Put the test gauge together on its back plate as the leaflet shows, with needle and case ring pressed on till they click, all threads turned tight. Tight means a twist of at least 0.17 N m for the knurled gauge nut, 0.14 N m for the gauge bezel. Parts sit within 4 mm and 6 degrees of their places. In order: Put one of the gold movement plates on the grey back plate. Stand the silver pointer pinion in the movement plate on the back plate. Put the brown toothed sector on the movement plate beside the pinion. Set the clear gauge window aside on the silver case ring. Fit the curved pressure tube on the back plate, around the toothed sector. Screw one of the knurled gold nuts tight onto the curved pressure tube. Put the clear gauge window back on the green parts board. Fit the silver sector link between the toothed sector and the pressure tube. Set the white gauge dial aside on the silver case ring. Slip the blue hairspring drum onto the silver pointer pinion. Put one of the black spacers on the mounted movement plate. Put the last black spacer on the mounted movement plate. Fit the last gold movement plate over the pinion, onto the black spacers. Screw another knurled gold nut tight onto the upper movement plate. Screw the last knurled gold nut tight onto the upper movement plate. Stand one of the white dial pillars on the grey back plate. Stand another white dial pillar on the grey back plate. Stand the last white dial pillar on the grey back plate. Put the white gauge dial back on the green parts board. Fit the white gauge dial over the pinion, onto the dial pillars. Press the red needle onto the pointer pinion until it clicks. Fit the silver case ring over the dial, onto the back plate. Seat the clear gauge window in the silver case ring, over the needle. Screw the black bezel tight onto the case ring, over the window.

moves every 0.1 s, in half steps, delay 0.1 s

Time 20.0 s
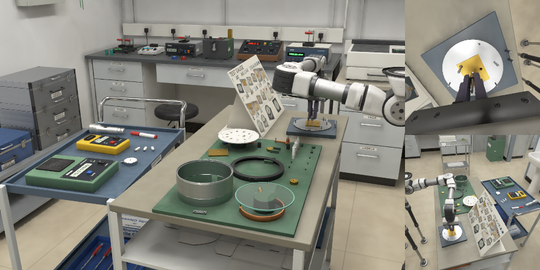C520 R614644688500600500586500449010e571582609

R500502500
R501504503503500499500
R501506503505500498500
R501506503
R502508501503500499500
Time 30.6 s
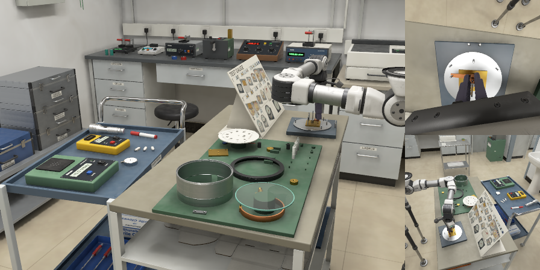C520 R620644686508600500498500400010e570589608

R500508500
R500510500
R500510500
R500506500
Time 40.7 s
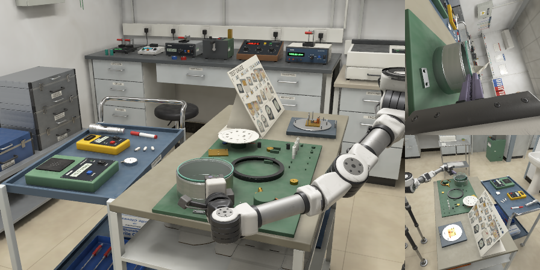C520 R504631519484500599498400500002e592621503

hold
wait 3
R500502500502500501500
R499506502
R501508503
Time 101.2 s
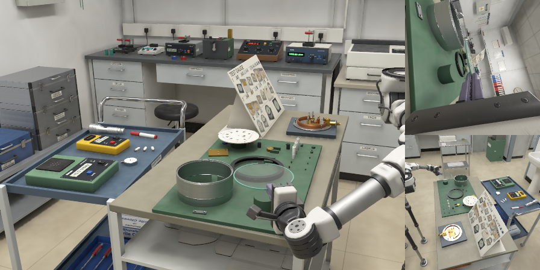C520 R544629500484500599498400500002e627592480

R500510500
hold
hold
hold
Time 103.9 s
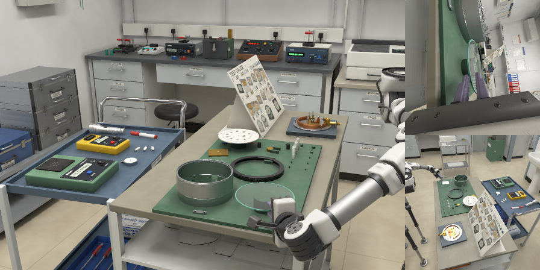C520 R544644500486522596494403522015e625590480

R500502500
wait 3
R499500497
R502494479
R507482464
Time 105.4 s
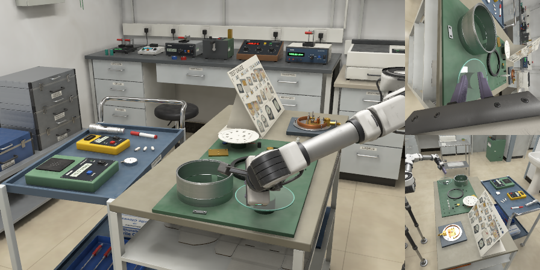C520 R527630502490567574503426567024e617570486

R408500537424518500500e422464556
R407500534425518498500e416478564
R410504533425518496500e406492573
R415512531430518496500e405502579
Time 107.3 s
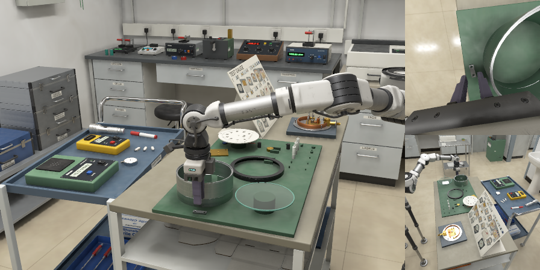C520 R497644512502600500522500598024e585569510

R498534499
R500524500
R500512500
hold
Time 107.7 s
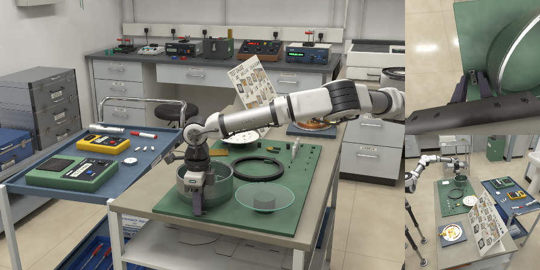C520 R497652512501600500521500598024e585572509

R500500500
R500500500500500500476
hold
hold
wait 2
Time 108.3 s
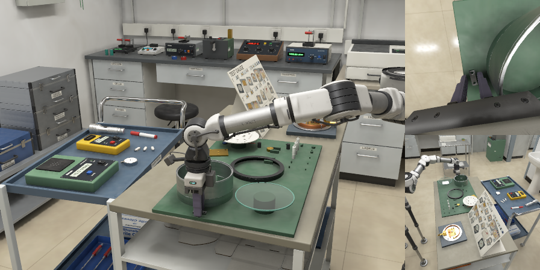C520 R497653512501600500521500598016e585573509

hold
R500498500
R500490500
R500476500
R500452500
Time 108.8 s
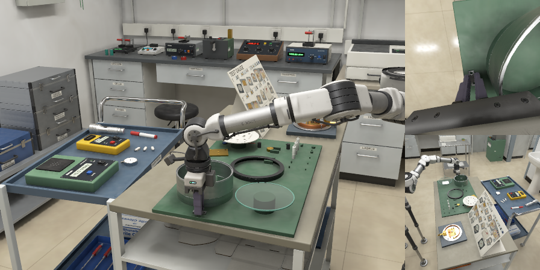C520 R497652512501600500521500598011e585572509

R502430501
R502416501
R506410507
R519418526501502498500e519476491
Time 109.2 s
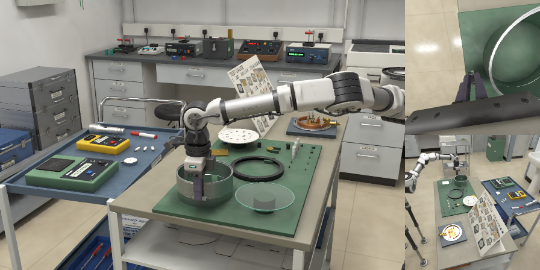C520 R497639512500600500521500598011e586566510

R533432549501504498500e531492474
R549462569498506499500e534508462
R557484585498508499500e531506468
R563498592501508498500e527508472
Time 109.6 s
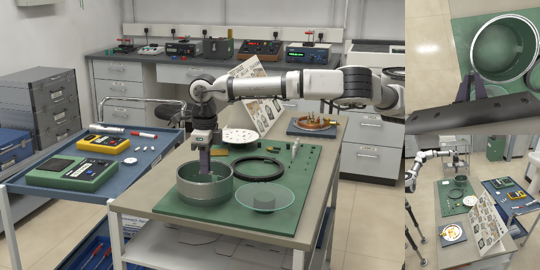C520 R503625521500600499524501597011e592563506

R562500594501506498500e520510478
R562502594500506500500e515504485
R562504594500508500500e509498493
R564504595503508499500e503512493
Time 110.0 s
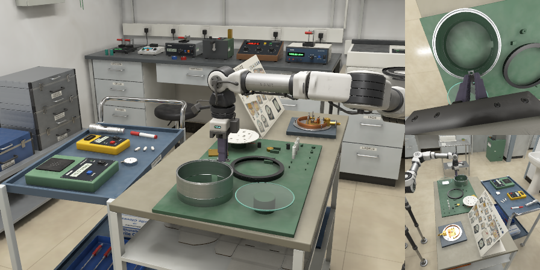C520 R516625541500600499529501596011e596564501

R562502594503508499500e494514499
R562502594501508498500e491502507
R562502594501508498500
R564502595501506498500
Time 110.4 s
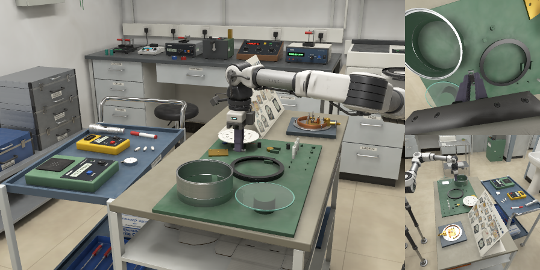C520 R527625557500600499534501594011e596565501

R562502594501506498500e474506519
R562500594500508500500e465522522
R556500587500508500500e466516524
R537500555
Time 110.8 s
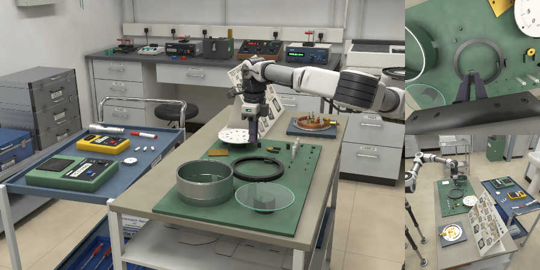C520 R542625580500600499539501592011e591566505

R515502522
hold
hold
hold
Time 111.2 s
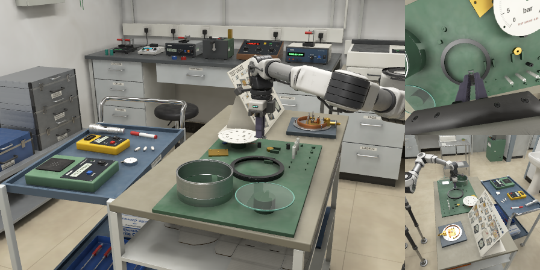C520 R546626587500600499541501591011e588566508

hold
R524500536500504500500
R548500575500506500500
R563500597500508500500
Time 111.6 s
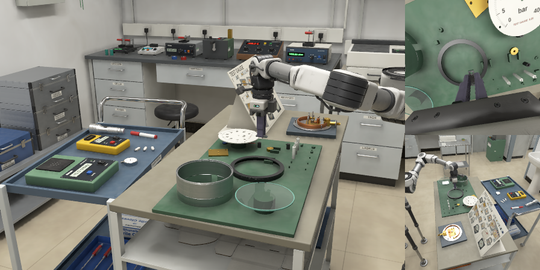C520 R549626592501600500542500591011e587566509

R564500595500508500500
R563500592502508501500e453508565
R562500594502506501500e447526569
R562500594503506499500e450520576
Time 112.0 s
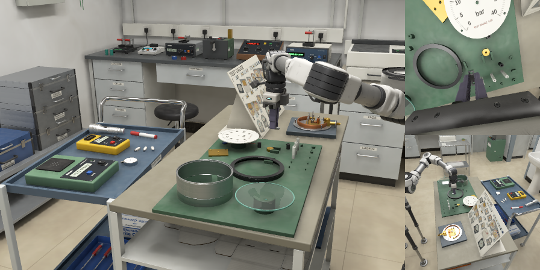C520 R561626609500600499547501589011e579563521

R562500594500508500500
R562500594500508500500
R562502594500508500500
R560502593503508499500
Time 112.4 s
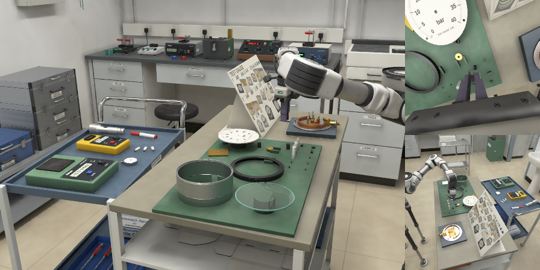C520 R575626631500600499551501586011e570564539

R560500593503508499500e476514603
R562498594502506501500e476530607
R562500594500506500500e485522611
R562500594500508500500
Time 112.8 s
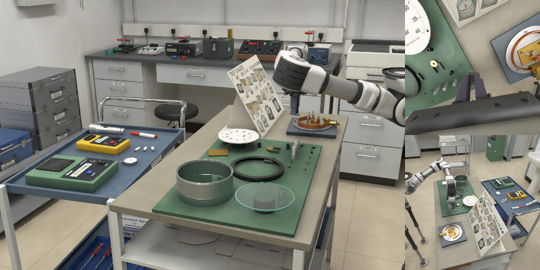C520 R586626648500600500555500583011e565566561

R563500592502508501500
R563500592502508501500
R562500594503508499500
R562500594501506498500
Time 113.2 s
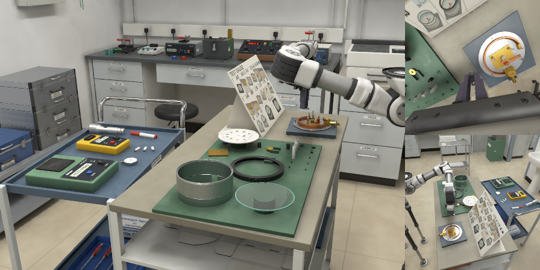C520 R601626670500600500560500580011e566566584

R562500594500506500500
R562502594502508501500
R561508591502508501500
R552534577502506501500
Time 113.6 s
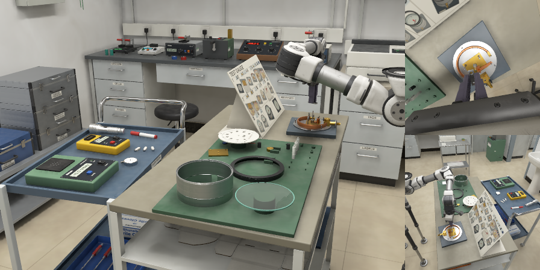C520 R614626689500600500564500576011e573566606

R539562560502504501500
R520574535e510546537
R505566513
R499540502
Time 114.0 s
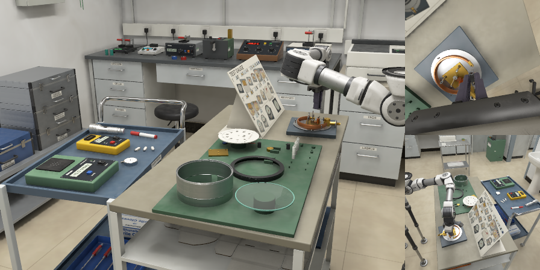C520 R621638700500600500566501575011e580572620

hold
hold
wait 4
R498502499
R498508499499498497500
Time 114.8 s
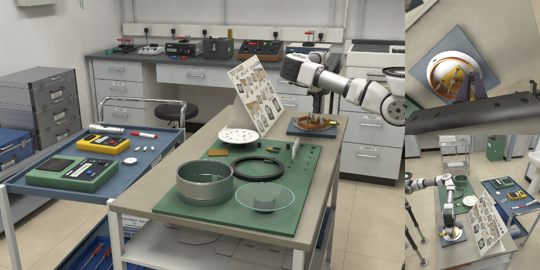C520 R621642700500600500566500575011e579575620

R500510500499496497500
R500510500
R500510500
R500510500
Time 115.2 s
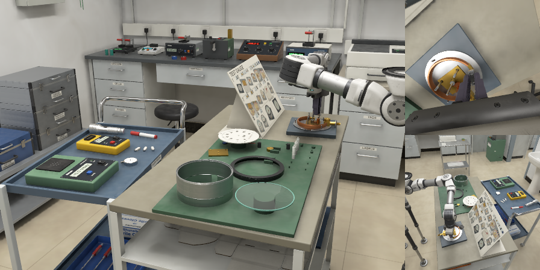C520 R621643700501600500565500576011e579576620

R500510500
R500508500
R500508500
R500510500
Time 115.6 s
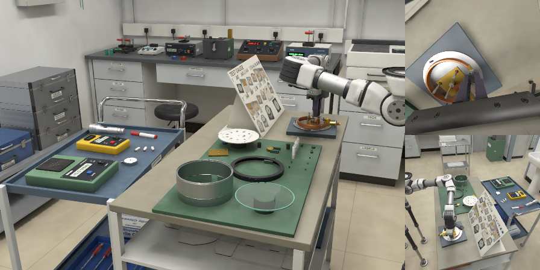C520 R621645700501600500565500576011e579577620

R500508500
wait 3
R499504502
R500506500
R500500500
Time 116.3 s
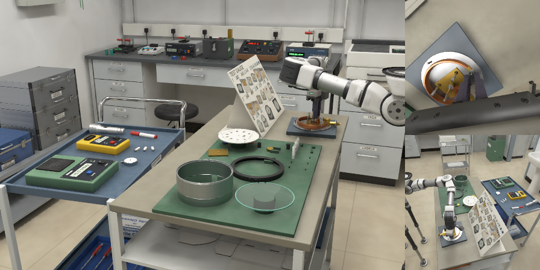C520 R621647700501600500565500576011e579578620

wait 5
R500500500500500500510
R500500500500500500507
hold
hold
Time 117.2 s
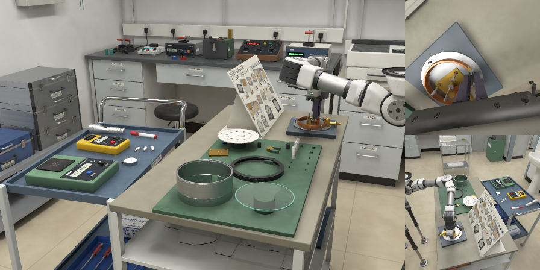C520 R621647700501600500565500576011e579578620

hold
R500490500
R500476500
R500462500
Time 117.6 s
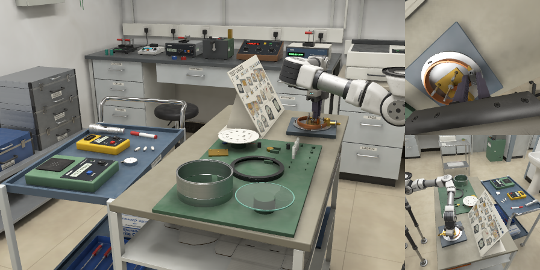C520 R621647700501600500565500576018e579578620

R500454500500500500503
R500444500
R500436500
R500428500
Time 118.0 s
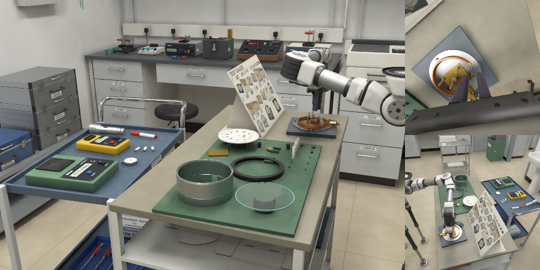C520 R621637700501600500565500576021e579573620

R501424498
R501432498
R500448500
R502470501
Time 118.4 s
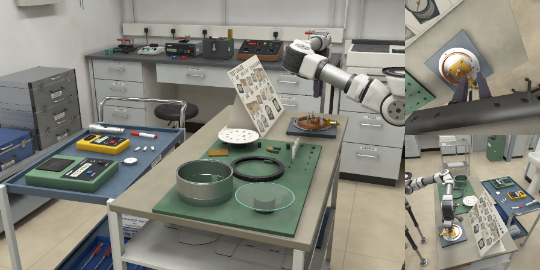C520 R621623700501600500565500576021e581566618

R500488500
R500498500
hold
hold
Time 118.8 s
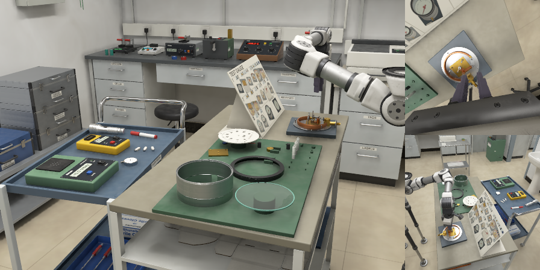C520 R621618700501600500565500576021e582564618

R498500499
R493502495499500497500
R483506488498502495500e488502486
R473510482498502490500e482500475
R465510476497502486500e476498464
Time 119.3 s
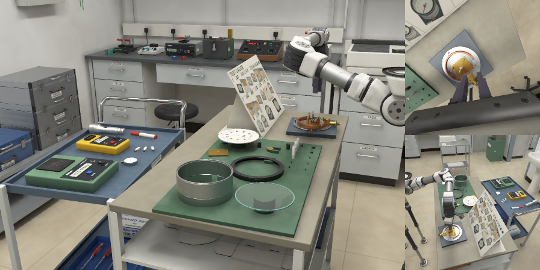C520 R619619699502600499565499576021e581565617

R455512468497504481500e472496453
R447514462499504478500e468496443
R441514455500502474500e466496431
R437514449504500471500e466496422
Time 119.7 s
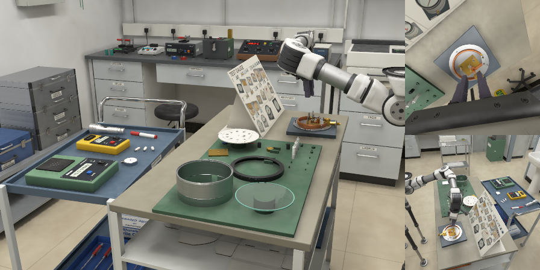C520 R609621691517599497566490574021e575564608

R433510443506498470500e466496412
R428508439512496468500e469496404
R425504435517494466500e474496398
R422502434521490466500e480496389
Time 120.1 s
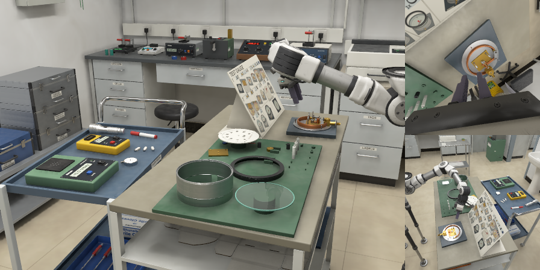C520 R595624679538592504561472574021e568563590

R420498433524486469500e489494384
R417494430530482471500e497494381
R415492429533478475500e505494381
R410488426535474480500e514494380
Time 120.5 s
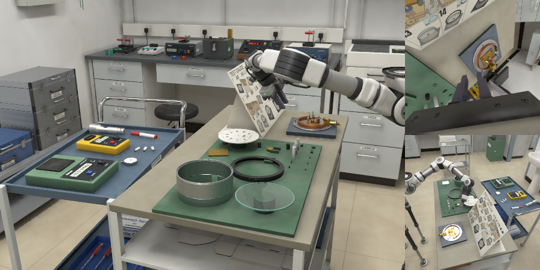C520 R578623665555579526544446572021e566562566

R409488424537470485500e524494384
R408486421537466490500e531494387
R406486419535464493500e536496396
R410488416533464499500e541496404
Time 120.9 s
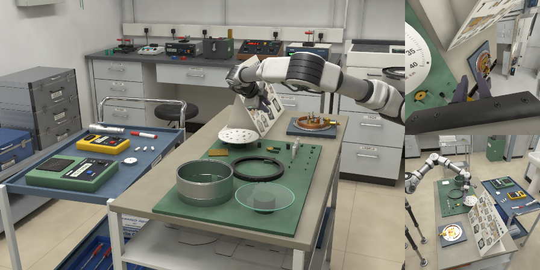C520 R559620649552563558522425562021e570560542

R414490415530464502500e544496412
R419492415524464504500e544496423
R427494417521466507500e544496434
R438496421517470507500e542496442
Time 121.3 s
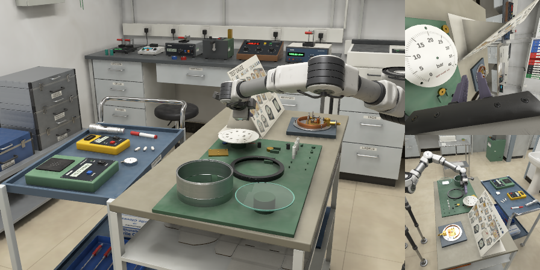C520 R541618631533550580509414550021e579560523

R447496430513474506500e538496453
R458498441510478507500e531498463
R468500454507482505500e525500472
R478500469505488504500e517500481
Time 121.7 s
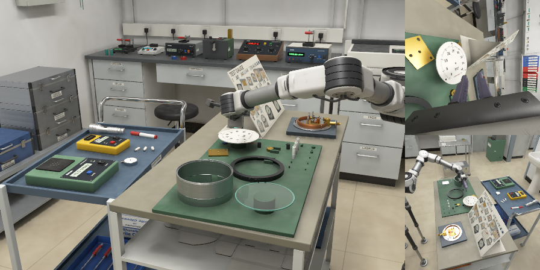C520 R531618617516543589505410543021e587559513

R489500485504494502500
R498500495
hold
hold
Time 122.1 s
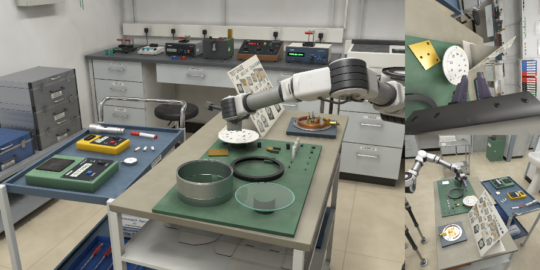C520 R529617614511542590505409541021e589559510

hold
R500524500e493520495
R500552500e488546488
R497578501e481562488
R497588501498500499500
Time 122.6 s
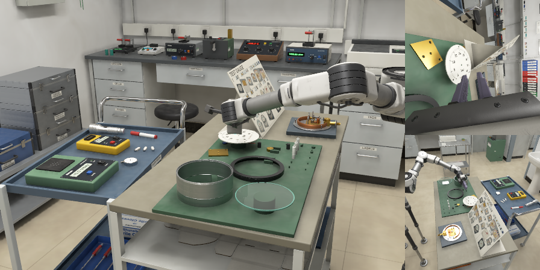C520 R529622614511542590505409541021e588563509

R500582500
R500564500
R500534500
R500512500
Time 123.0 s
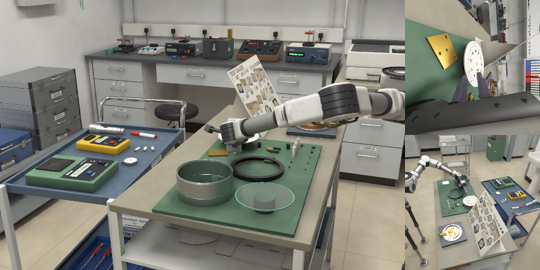C520 R529638614512542590504409542021e584575508

hold
hold
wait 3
R502506512
R503514523
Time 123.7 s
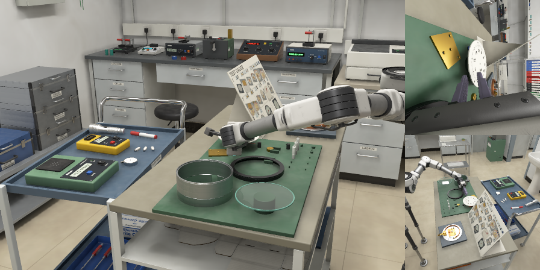C520 R529640614512542590504409542021e584575508

R505518528
R504516526
R503514523
R503510519
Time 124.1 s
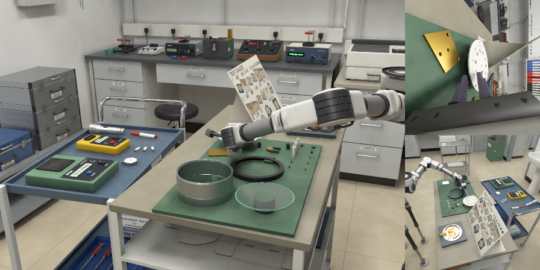C520 R530643619512542590504409542021e581578511

R501500509
R498490504
R499484502
R500482504
